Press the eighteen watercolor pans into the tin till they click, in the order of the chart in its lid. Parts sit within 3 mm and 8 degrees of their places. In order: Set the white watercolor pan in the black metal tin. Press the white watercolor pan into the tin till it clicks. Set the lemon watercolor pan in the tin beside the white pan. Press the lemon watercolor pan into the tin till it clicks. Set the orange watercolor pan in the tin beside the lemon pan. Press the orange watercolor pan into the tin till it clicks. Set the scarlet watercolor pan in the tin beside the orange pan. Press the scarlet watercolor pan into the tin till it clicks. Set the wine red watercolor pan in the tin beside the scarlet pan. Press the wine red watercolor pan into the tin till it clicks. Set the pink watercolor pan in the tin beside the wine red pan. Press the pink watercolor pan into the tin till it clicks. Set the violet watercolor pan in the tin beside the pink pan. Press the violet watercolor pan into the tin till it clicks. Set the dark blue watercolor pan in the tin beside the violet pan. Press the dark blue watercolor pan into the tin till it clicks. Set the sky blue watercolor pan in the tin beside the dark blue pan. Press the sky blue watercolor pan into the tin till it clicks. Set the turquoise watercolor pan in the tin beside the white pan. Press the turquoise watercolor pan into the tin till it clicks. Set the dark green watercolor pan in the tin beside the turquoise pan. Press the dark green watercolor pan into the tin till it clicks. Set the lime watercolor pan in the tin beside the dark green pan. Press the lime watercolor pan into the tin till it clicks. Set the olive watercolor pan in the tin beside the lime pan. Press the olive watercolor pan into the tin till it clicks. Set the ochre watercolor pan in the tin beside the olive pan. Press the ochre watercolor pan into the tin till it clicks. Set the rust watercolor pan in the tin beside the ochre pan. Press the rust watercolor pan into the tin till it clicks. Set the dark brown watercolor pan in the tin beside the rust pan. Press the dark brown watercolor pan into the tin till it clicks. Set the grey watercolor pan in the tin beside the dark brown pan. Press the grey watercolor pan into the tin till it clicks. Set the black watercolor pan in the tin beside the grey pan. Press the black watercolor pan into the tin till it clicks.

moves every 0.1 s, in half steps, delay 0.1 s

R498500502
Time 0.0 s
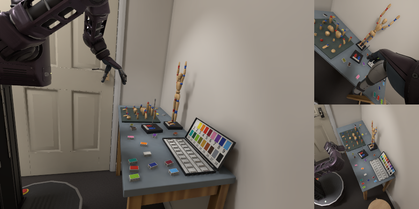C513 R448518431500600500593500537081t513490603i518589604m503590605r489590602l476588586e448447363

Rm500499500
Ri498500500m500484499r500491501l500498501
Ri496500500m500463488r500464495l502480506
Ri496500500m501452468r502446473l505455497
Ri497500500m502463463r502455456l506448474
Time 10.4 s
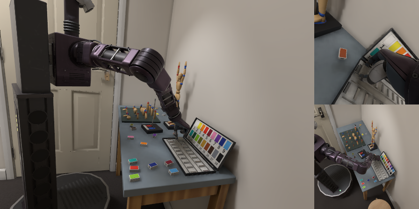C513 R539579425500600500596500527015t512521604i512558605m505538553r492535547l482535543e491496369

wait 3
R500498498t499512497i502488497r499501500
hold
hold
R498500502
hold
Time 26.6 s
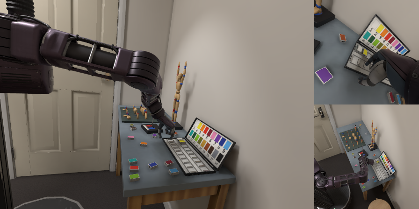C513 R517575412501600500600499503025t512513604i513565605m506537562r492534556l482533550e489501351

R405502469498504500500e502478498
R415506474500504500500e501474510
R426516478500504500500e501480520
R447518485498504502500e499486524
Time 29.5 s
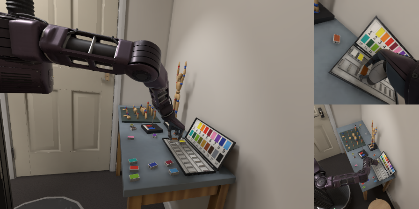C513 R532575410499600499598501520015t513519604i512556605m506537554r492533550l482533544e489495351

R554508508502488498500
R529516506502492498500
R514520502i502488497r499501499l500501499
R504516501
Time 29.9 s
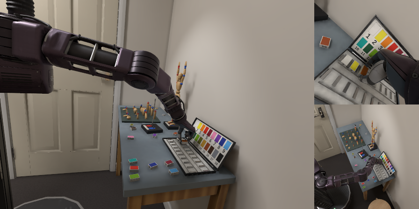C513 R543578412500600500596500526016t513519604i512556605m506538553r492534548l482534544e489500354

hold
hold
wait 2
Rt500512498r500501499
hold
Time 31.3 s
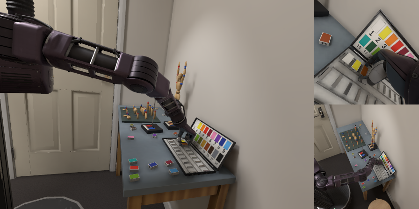C513 R543580412500600500596500528022t513515604i513561605m506538553r492535547l482535543e488503356

R458488490m500499506l500499503
R462500491m500500505r500500504l500500502
R479508495r500500503l500500501e501496496
R490524497l500500501
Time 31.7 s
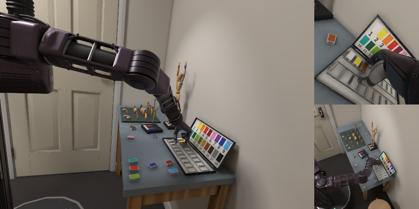C513 R537578410500600500596500528025t512513604i513565605m506536560r492534553l482533547e489500350

R492534499l500500501
R489546495r500500501l500500501
R491550495l501500501
R495520497l501500501
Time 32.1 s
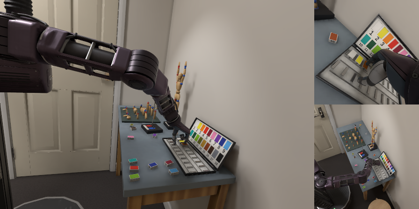C513 R537579410503600502596497527026t513513604i511567605m506537562r492534555l482533548e489501351

R497488496i502497501l500500501
R492476487l500500502
R474474473497502505500i501496500e504470469
R446484451498504502500i500499500
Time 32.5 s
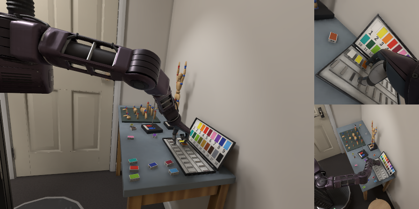C513 R536577409501600500596499528025t513513604i513565605m506537562r492534556l482533549e489499348

R430492435i499501500
R424498424500504502500
R422498424500504502500i500501500e486492417
R422500424500504500500e483492424
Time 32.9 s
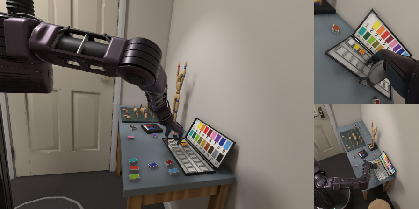C513 R524575397500600500597500525025t513513604i512565605m506537562r492534556l482533550e489496334

R420500425500504500500e476500421
R420500423498506500500e467520410
R422498422e461520413
R422502422498504502500e457514415
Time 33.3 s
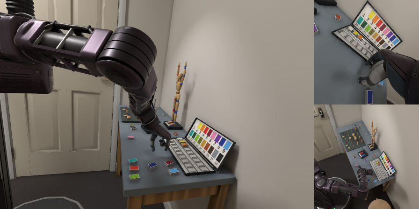C513 R509575382501600500598499522025t513513604i513565605m506537562r492534556l482533550e484496318

R425502426500504502500e457504423
R430510433500504500500e461504437
R441514444500504500500e464506449
R458518460e473510466
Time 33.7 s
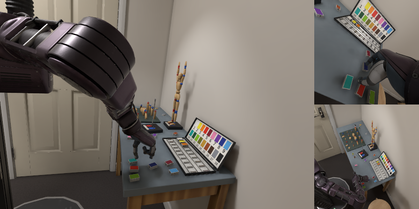C513 R495576366500600500598500519025t513513604i513565605m506537562r492534556l482533550e476499303

R474516473498502500500e480512477
R486510490498502500500
hold
hold
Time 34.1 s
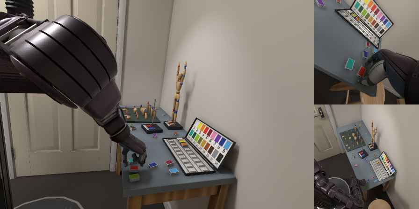C513 R489579360500600500598500518025t513513604i513565605m506537562r492534556l482533550e472501298

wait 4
R500500502
hold
hold
hold
R500510502t500505500i500495500
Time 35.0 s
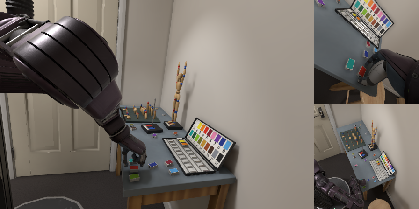C513 R489579360500600499598500518025t513513604i513565605m506537562r492534556l482533550e473501298

R502520502500502500500
R502520502t500505500i500495500
R500510502t500504500i500495500
Rt500504500i500495500
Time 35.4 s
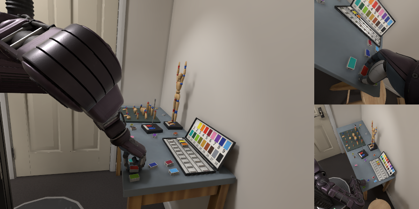C513 R489582360500600499599500517018t513518605i513560605m506537562r492534556l482533550e473502299

R500498500t500504500i500495500
R498484500t500503499i500497499
R501468504t501507498i501492498m500500498r500500498l500500498
R514462514500498500500t501512497i502488497m500500497
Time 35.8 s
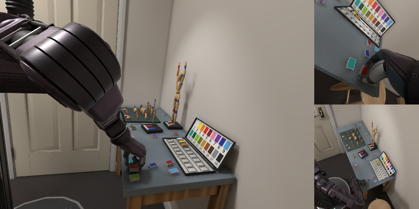C513 R489580360500600499599500517016t513519605i513558606m506537562r492534556l482533550e473502299

R532468528500496500500r500500497l501500498
R561482548500496500500t500512497i501488497m500500497l501501498
R580494565500496500500t501512497m500500497r500500498e543488558
R592498576500496500500r500500498l500500498
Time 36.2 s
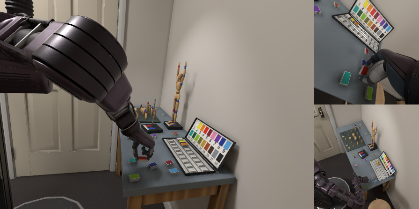C513 R498575367500600500598500519015t512520604i513557605m506537558r492534553l483533548e475499301

R594498577500496500500m500500497r500500498l500500498
R594498575500496498500
R593498573502494498500m500500498r500500498l500500498e534494582
R593498573m500500498r500500498e531494586
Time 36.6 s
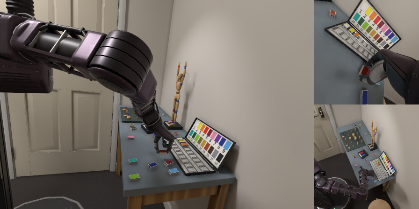C513 R517576382499600499598501522015t513520604i512557605m506537555r492534551l482534546e484498316

R594498575500496498500
R594498575500496498500m500501498r500501498l500501498
R589500572500494498500
R571502556
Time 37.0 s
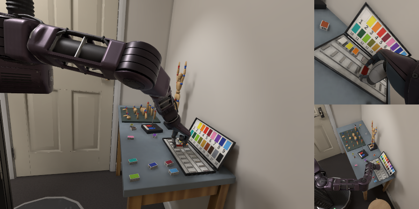C513 R535575397500600500597500525015t513520604i512557605m506537553r492534548l482534544e489498334

R550510539500496498500
R527518522t500512498r499501499l500501500
R514522512
R503514504
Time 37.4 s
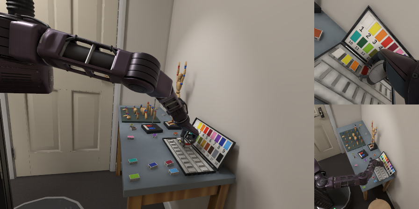C513 R545578405500600499596500527015t513520604i512557605m506538553r492535547l482535543e489502347

R500506500500500500500
hold
hold
hold
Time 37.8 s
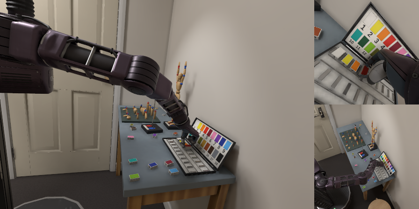C513 R545579405500600500596500527015t512520605i512557605m506538553r491535547l482535543e489504349

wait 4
R496496501
hold
hold
hold
R498506500t501509498i502491498r500501500
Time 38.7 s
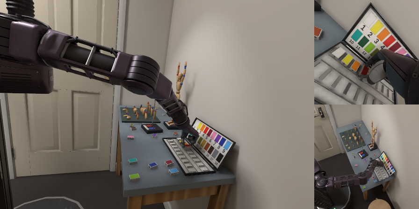C513 R545579405500600499596500527015t512520605i512557605m506538553r491535547l482535543e489504349

R498514502t500503499i500497499e497504508
Rt500499500i500501500r500499500
R498500502t500497500i500503500r500499500
R498484498t500495500i500505500
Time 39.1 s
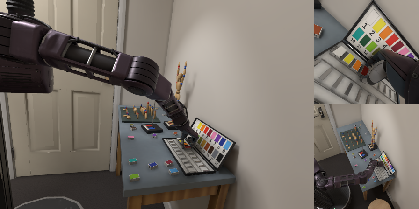C513 R545581406500600500596500527017t512518604i512559605m506538553r491535547l482535543e489504350

R493472497t500493500i500507500m500499504r500500503l501498502
R475476494t500496500i500505500m500500505r500499503l500499502
R458488490m500500505r500499506l500499504
R462500489t501500500m499500505l500499502
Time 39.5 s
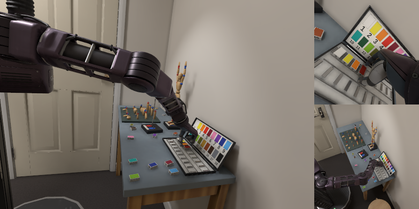C513 R542578404500600499596500527026t512513604i512565605m506537556r491534550l482534545e489502347

R479508495m499500504l501498503
R490524497m500499504r500500502l501499503
R492534499r500500502l501500503
R490544497l500500502
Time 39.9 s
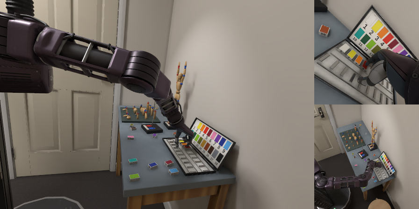C513 R539579403501600500596499527026t513513604i512565605m505537561r491534554l482533548e489502344

R491546495
R495518497e501496504
R499486496495498509500i502498502
R496476486497492508500i502496502
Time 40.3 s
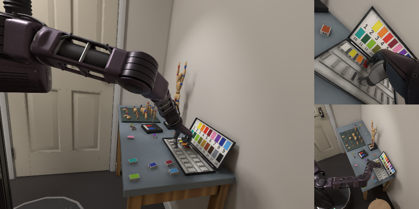C513 R538579403503600501596497527027t513513604i512568605m506536562r491534555l482533550e489503343

R482474470499486504500
R462484445500480502500i500499500
R449492427500476500500
R443498415500474500500
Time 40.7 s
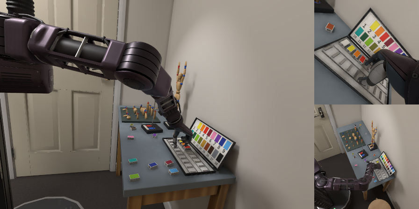C513 R534575395500600500593500537025t513513604i513565606m506536562r491534555l482533550e489498335

R443500415498474500500e470482401
R449508425498474502500
R456514436500474502500i500500499
R469518454500480502500
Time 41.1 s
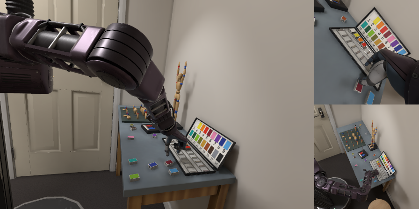C513 R524576379500600500585500553025t513513604i513565606m506536562r491534555l482533550e484496316

R480516471500486500500
R490510487
hold
hold
